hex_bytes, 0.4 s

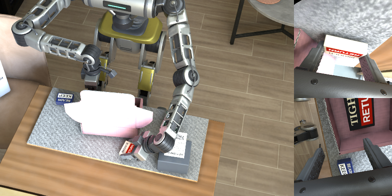R -177 1451 1151, 0 100 0, -10 0 -100, 73. L -37 1553 935, -65 71 28, -40 0 -92, 63. Base. Camera 1587, 2 79 61, 100 -3 0

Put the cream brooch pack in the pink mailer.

80080080080080080055E79B79F5157EF8017F071F800800800
